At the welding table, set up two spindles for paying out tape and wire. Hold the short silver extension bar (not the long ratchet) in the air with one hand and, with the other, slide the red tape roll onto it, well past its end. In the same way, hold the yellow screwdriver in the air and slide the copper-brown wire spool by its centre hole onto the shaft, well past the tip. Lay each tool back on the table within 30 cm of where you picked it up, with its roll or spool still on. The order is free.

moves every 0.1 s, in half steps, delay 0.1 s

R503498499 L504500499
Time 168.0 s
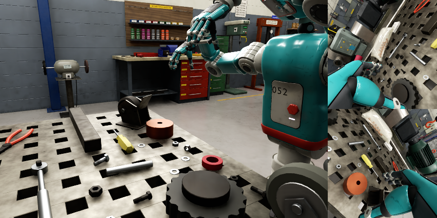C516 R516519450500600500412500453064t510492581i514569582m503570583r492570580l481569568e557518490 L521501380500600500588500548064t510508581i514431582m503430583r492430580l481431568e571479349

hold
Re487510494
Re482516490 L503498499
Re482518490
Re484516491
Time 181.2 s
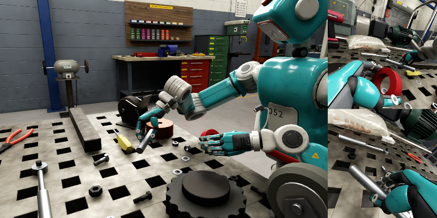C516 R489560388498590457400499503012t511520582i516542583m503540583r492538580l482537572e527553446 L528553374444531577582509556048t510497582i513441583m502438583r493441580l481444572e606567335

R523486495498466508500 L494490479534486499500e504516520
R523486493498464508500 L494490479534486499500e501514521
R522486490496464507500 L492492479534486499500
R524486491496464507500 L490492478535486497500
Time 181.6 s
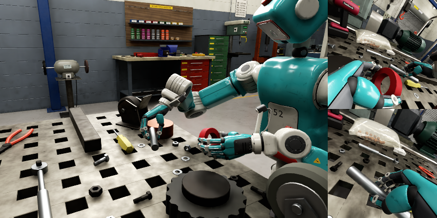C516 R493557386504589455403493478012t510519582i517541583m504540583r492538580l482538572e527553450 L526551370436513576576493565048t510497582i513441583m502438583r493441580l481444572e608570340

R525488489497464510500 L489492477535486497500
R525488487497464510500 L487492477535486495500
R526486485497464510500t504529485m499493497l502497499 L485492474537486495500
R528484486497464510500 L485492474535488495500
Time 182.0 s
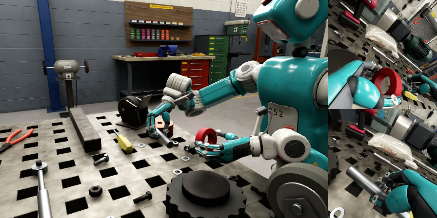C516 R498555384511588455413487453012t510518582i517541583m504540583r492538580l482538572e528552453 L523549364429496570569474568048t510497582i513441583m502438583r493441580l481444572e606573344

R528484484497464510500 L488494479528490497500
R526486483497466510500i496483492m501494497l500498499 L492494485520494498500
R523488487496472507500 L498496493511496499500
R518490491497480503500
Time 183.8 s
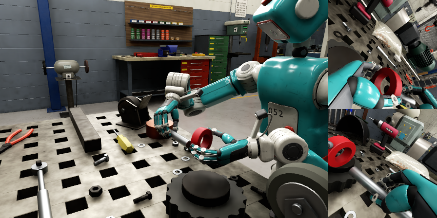C516 R505552379518588456433479429012t511520582i514543583m503540583r492538580l482537572e527551451 L520548360424485563563459566048t510497582i513441583m502438583r492441580l481444572e604574348

R487468506498498487500 L526462492509504490500
R482456509495498482500 L524448491513506487500
R480446508494500479500i501482492 L510438495513506485500e457468458
R480442508492502480500 L490436499512506483500t503468493
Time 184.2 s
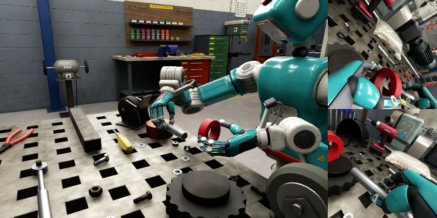C516 R502546380526586456432484429012t511520582i511543583m503540583r492537580l482536572e525548450 L524541359425486565562451561048t509497582i513441583m503439583r492441580l481444572e602572343

R479442508489502482500 L463438505508504482500
R479440508487504483500i498480491 L437442511506502481500
R483446507487504487500 L434450514504502482500
R489458507490504492500 L446464512502502488500
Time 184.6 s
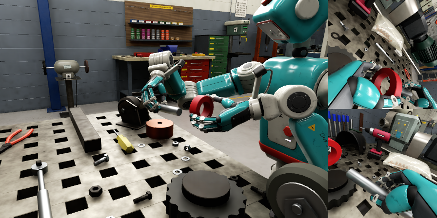C516 R497534381536578449429488431012t510520582i515542583m503540583r492537580l482537572e522542446 L517528359426491566557439556048t509497582i513441583m503439583r492441580l481444572e585562338

R494474504493502496500i500482492 L466478508500500494500
hold
L500496500
R504498499i498481491
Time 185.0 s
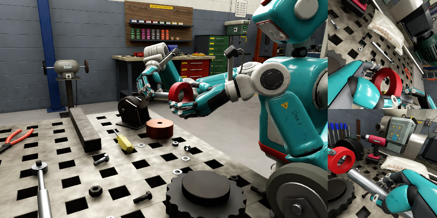C516 R495529382539574444427488433012t510520582i515542583m503540583r492537580l482537572e521540445 L508524361426495567553435555048t509497582i513441583m503439583r492441580l481444572e576555339

hold
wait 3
L505498497
Lt504468493m499511499
hold
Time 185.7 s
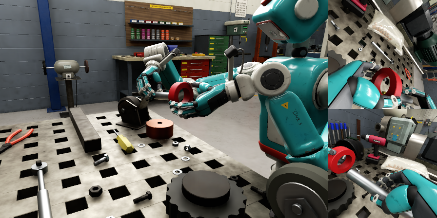C516 R495529382539574444427488433012t510520582i515542583m503540583r492537580l482537572e521540445 L508523361426495567553436555048t509497582i513441583m503439583r492441580l481444572e576555339

Rt505527486i498481491l501498499
hold
L504500501t500468493m501511499
L502502507502496501500
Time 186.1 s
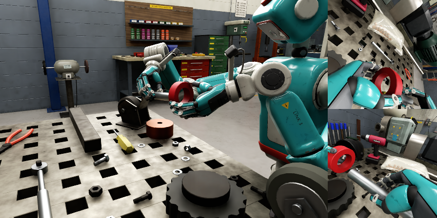C516 R495529382539574444427488433012t510520582i514542583m503540582r492537580l482536572e521540445 L508523361426495567553436555047t512497582i513441583m502439583r492442581l481444572e576555339

L501506515503492503500
L501508523504488506500
L501510528506486506500
L498506527504490506500
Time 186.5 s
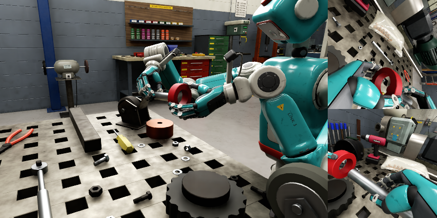C516 R495529382539574444427488433012t510520582i513542583m503540582r492537580l482536572e521540445 L508525364422492561551436557047t511497582i513441583m502439583r492442581l481444572e575557342

L493504521t499468493
L493502515
L495502509
hold
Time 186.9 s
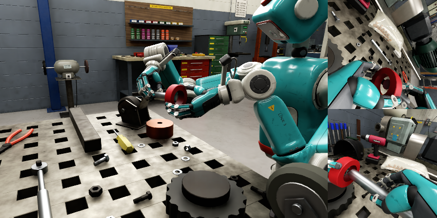C516 R495529382539574444427488433012t510520582i513542583m503540582r492537580l482536572e521540445 L506526368420489559551436557048t509497582i513441583m502439583r492441580l481444572e574559346

L502498501
hold
hold
L499498504502500501500
L493500508503504503500
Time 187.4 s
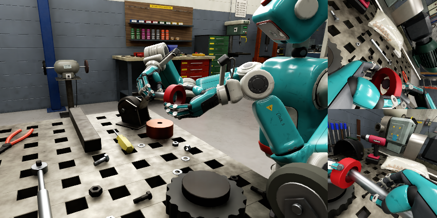C516 R495529382539574444427488433012t510520582i513542583m503540582r492537580l482536572e521540445 L505526369420489559551436557048t509497582i513441583m502439583r492441580l481444572e574559346

L487502515503506503500
L483504520503506503500t502468493i500517498
L481506525
L481508525
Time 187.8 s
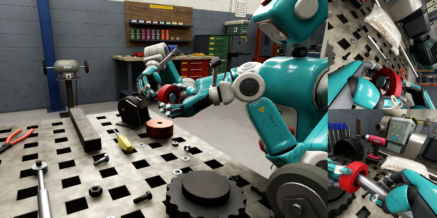C516 R495529382539574444427488433012t510520582i513542583m503540582r492537580l482536572e521540445 L502527372422486561554435554047t509497582i514441583m502439583r492441580l481444572e572559348

Rt503527486m500493497r500500501 L486506523
L491504516
L498502508
Rr500496498l501500500
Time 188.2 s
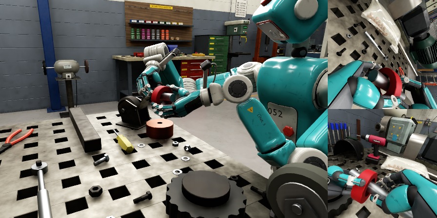C516 R495529382539574444427488433012t510520582i513542583m502540582r492537581l482536572e521540445 L498528376422486562554435554047t509497582i514441583m503439583r492441580l481444572e570559352

hold
Lt503468493
hold
Lt501483499i500509500m500506500r501503500
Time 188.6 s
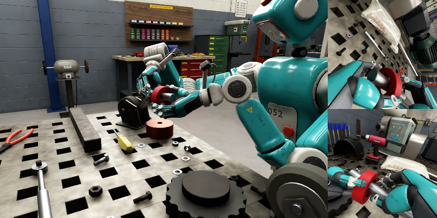C516 R495529382539574444427488433012t510520582i513542583m502540582r492536580l483536572e521540445 L498528377422486561554435554048t510497582i514441583m503439583r492441580l481444572e570559352

Lt499500500i500501500m500500501r500499500
Rr500499500l500499500 Lt499502500i500498500m500498500r500498500l500498500
Lt499503500i500496500m500496500r500496500l500496499
Lt500510498i500491499m500492499r500490500l500490497
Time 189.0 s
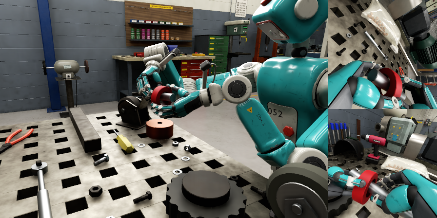C516 R495529382539574444427488433012t510520582i513542583m502540582r492536580l482536572e521540445 L498528376422486561554435554052t509500582i514439583m502437583r492440580l481443572e570559352

Rr500497499 Lt500509499i500493500m500494500
Lt501505500i500495500l500493497
Ll500496498
hold
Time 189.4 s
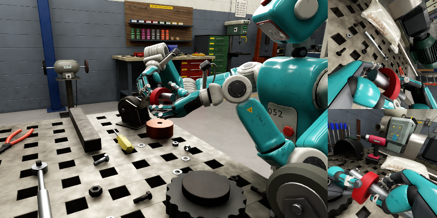C516 R495529382539574444427488433012t510520582i513542583m502540582r491535580l482536572e521540445 L498528376422486561554435554064t510508581i514431582m502430583r492430581l481433568e570559352

hold
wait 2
L511500491
L521500480e516504478
L534500467
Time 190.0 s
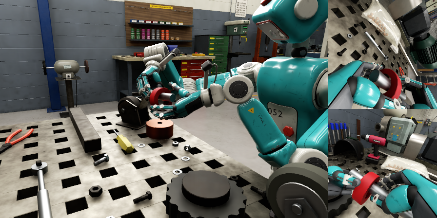C516 R495529382539574444427488433012t510520582i513542583m502540582r491535580l482536572e521540445 L500529375422486562554435554064t510508581i514432583m502430583r492430581l481432568e571559352

R503502499 L541498459e528502459
R500512500503500499500 L545488458498502499500e528494454
R497522501504498499500 L545476458496502499500e523486457
R491540501507496498500 L547466459492502498500
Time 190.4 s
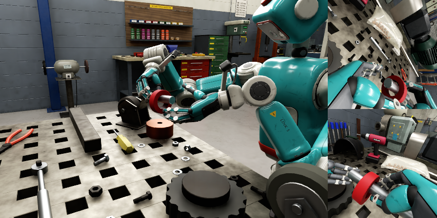C516 R495531382539574445427489433012t510520582i513542583m502540582r491535580l482536572e521540445 L508527367423487562554436554064t510508581i514432583m502430583r492430581l481432568e576560344

R487556502509494497500 L549458461493504496500
R485566501511496497500 L545458464493504496500
R483570501509500497500 L542462468494502498500
R480570502508504496500 L535474476
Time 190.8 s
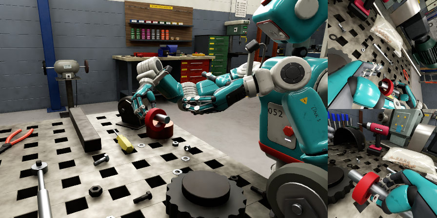C516 R491543382542577452429495430012t510520582i513542583m502540582r491535580l482536572e522543445 L517519359424493564553437556064t510508581i514432583m502430583r492430581l481432568e579555336

R478570503508508496500 L526488483502500501500
R478570503505512497500 L517502493506498502500
R479568501503514497500 L508514501509496505500
R483554501503512497500 L503518505509496505500
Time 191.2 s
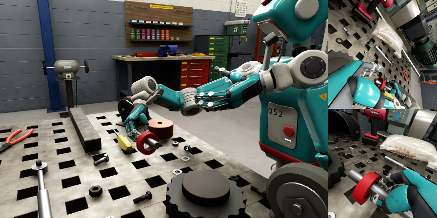C516 R487557383542577453425499433012t510520582i513542583m502540582r491535580l482536572e524548444 L521517356423492564553436556064t510508581i514432583m502430583r492430581l481432568e582553333

R489536503503510499500 L501516504507496504500
R495516503 L501510504
R499504502500502500500t504527487l499499500 L503502503
hold
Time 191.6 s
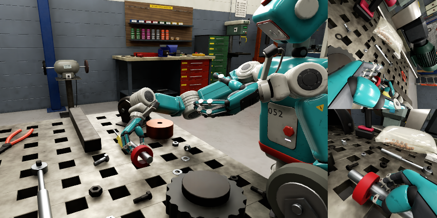C516 R483566383540578451421502439012t510520582i513542583m502540582r491535580l482536572e525551443 L521521357422486561554435554064t510508581i514432583m502430583r492430581l481432568e584558335

R504496499
Rl501501500
R504498499
R504504499503500503500
R504510499505500504500
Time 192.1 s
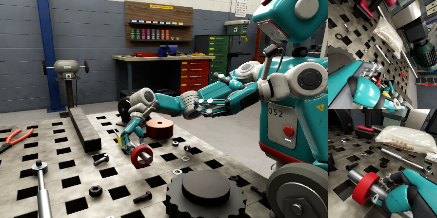C516 R483566383540577451421502439012t510520582i513542583m502540582r491535580l481536572e525551443 L521521357422486561554435554064t510508581i514432583m502430583r492430581l481432568e584558335

R506514500505500504500
R506518500501500503500
R504516499496500499500
R502514501489500494500
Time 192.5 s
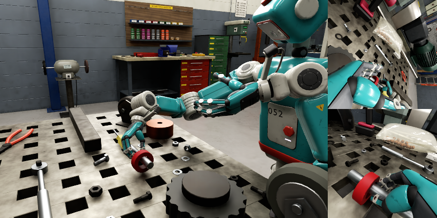C516 R484569382538580453421501439012t510520582i513542583m502540582r491535580l482537572e526552443 L521521357422486561554435554064t510508581i514432583m502430583r492430581l481432568e584558335

R501514503484500491500
R503512503485500489500
R504508501488500492500
R504504501491500495500
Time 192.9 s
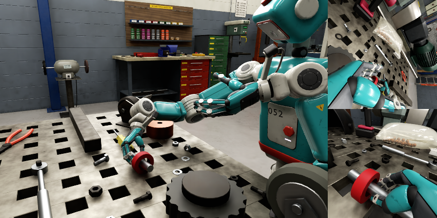C516 R484573382543573446421501439012t510520582i513542583m502540582r491535580l482537572e527554442 L521521357422486561554435554064t510508581i514432583m502430583r492430581l481432568e584558335

hold
hold
hold
hold
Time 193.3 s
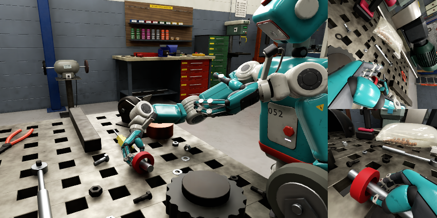C516 R484573382544569443421500439012t509520582i513542583m502540582r491535580l482537572e527555442 L521521357422486561554435554064t510508581i514432583m502430583r492430581l481432568e584558335

hold
R504496499
hold
R504496501
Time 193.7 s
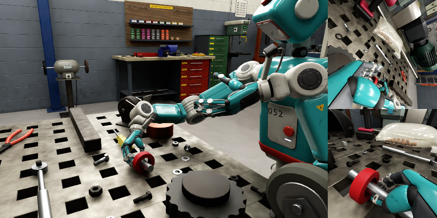C516 R484573382544569443421500439012t509520582i513542583m502540582r491535580l482537572e527555442 L521521357422486561554435554064t510508581i514432583m502430583r492430581l481432568e584558335

hold
hold
hold
Rt501515495i500490496m501496498r500499500
Rt500499500i500499500m500499500r500499500
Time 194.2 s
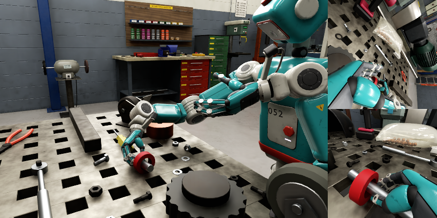C516 R484573382544569443421500439012t509519582i513542583m502540582r491535580l482537572e527555442 L521521357422486561554435554064t510508581i514432583m502430583r492430581l481432568e584558335

Rt500498500i500502500m500502500r500502500l500502500
Rt501497500i500505500m499504500r500504500l500505500
R504498499t501492500i500510500m500510500r500514500l500515500
Ri500507500r500513500
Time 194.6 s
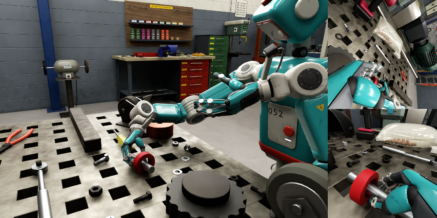C516 R484573382544569443421500439019t509515582i514546583m502543583r491539581l482540572e527555442 L521521357422486561554435554064t510508581i514432583m502430583r492430581l481432568e584558335

Rt500496500r501509499
Rm501502500r501504500
R504498501t500501500
Rl500501500
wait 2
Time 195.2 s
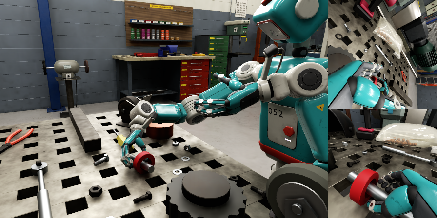C516 R484573382544569443421500439031t510511582i514551583m503551583r492551581l482552572e527555442 L521521357422486561554435554064t510508581i514432583m502430583r492430581l481432568e584558335

R498486506 Lt500494502i500501500m500501500r500503500l501502501
R494474513 Lt500483502i500506501m500504500
R489464520 L504498501497502501500t500494501i500501500m500501500l500502501
R487460521 L504498499494504500500t500485501i500504501m500504500
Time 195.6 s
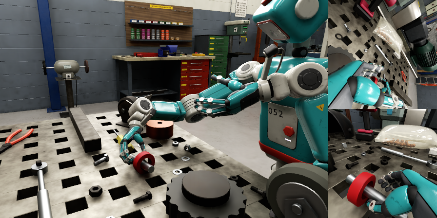C516 R483570384544569443421500439031t510511582i514551583m503551583r492551581l482552572e527554443 L521521357422486561554436554053t510498583i514438584m502432583r492433581l482433569e584558335

R491468516 L509496499485506501500t500508499i500496499m500501500
R497480510t500494500i500505500m500506500r500506500l500505500 L513492500476508503500
R501490504t500491500i500509500m500510500r500510500l500509499 L515490501472510503500
R501496503m500508500 L516490501467512504500i500497499
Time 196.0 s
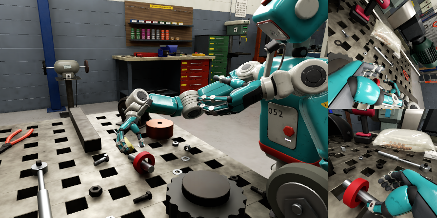C516 R480565387544569443421500439036t510508582i514554583m503554583r492554581l481556572e525550443 L522520357426494566557443559057t510502583i514436584m502434583r492433581l481434569e585556333

L516490503465514505500
L515490505465514505500
L515490505467514506500
Rt500499500 L515490507468514508500
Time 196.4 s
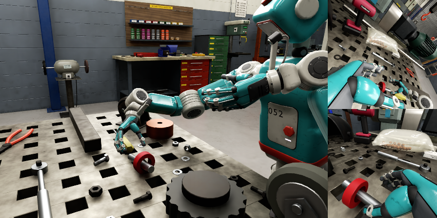C516 R480565387544569443421500439048t510502582i514560583m503560583r492561581l482561571e525550443 L525519358431507572564459565059t510504582i514436584m502434583r492433581l481434569e587552329

L514490509468516508500
L514490509468516508500
L513492511468514508500
L515492513469514511500
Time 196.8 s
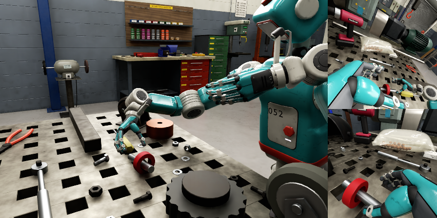C516 R480565387544569443421500439049t510501582i514560583m503560583r492561581l482561571e525550443 L528517360439523576574480565060t510504582i514436584m502434583r492433581l481434569e588549327

R506498502 L515492513468516513500
R506496506502500501500 L512494514469516511500
R507496511504500501500e497492510 L511494516469516511500
R509496518506500502500 L511492516470516513500
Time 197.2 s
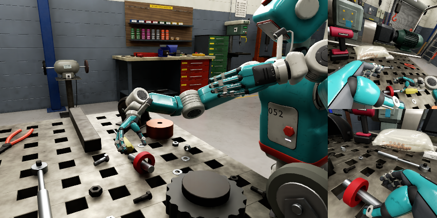C516 R480564388544570444421501439049t510501582i514560583m503560583r492561581l482561571e525550444 L530516362446536576581501558060t510504582i514435584m502434583r492433581l481434569e589547325

R511494525510500503500 L513494519472518514500
R514492528511498504500 L512494521472518514500
R513492530511498504500 L510494520472518516500
R513494532511500504500 L510496522472518516500
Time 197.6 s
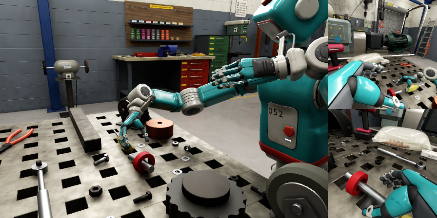C516 R482563393543575449421503438049t510501582i514560583m503560583r492561581l482561571e525549449 L532515366451546574587520545060t510504582i514435583m502434583r492433581l481434569e589545324

R512494533513500506500 L510496522472518514500
R512494535512500508500 L511496525474518515500
R513496538512500508500 L510496527474518517500
R513496538514500509500 L510496527474520517500
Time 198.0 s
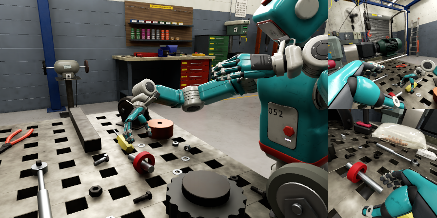C516 R484563400539581456421505439049t510501582i514560583m503560583r492561581l482561571e526548455 L534515371455555570588538528060t510504582i514435583m502434583r492433581l481434569e588543324

R512496540514500509500 L508496528475520517500
R512496542514500509500 L508496528475520519500
R513496542515500511500 L509498530475520519500
R513496544515500511500 L509498530475522517500
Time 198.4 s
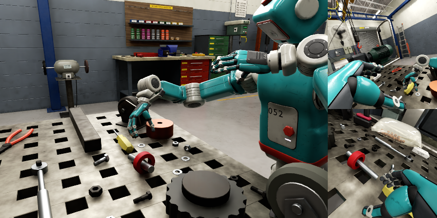C516 R486562409534587464421506439049t510501582i514560583m503560583r492561581l482561571e529546462 L535515377457563565585552506060t510504582i514435583m502434583r492433581l481434569e585542325

R512498546515502511500 L508500532475522517500
R512498548515502513500 L508498534477522520500
R514498549516502516500 L508498534477522520500
R513500551516500516500 L506500533477524518500
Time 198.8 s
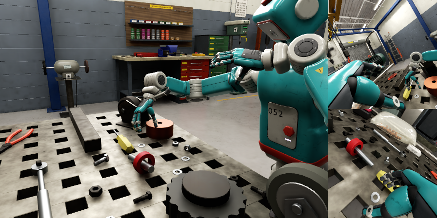C516 R487562417526593473420505441049t510501582i514560583m503560583r492561581l482561571e533543470 L536515383458568560578561486060t510504582i514435583m502434583r492433581l481434569e582541326

R512500552516502516500 L505500535477524518500
R514500555518502516500 L507500536477522520500
R513500557518502516500 L507500536477522520500
R514500555518500516500 L505502535479522518500
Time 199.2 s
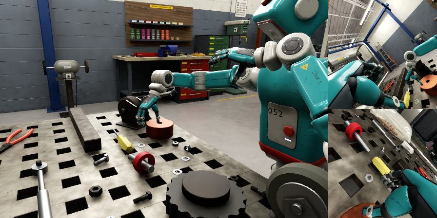C516 R489563430513598486419503442049t510501582i514560583m503560583r492561581l482561571e539535479 L537515391458572555563567460060t510504582i514435583m502434583r492433581l481434569e578539328

R513500542514500515500 L505500529483518513500
R511498531511500512500 L504500520489514509500
R506498519 L503500509494508506500
hold
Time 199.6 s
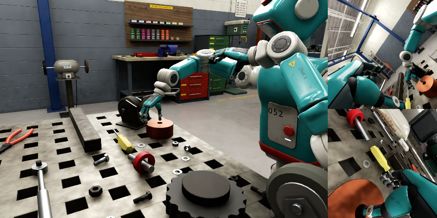C516 R490563438504600495418500442049t510501582i514560583m503560583r492561581l482561571e544515483 L537516396458574552551567446060t510504582i514435583m502434583r492433581l481434569e574537331

hold
hold
R506508500500502500500
R506520500
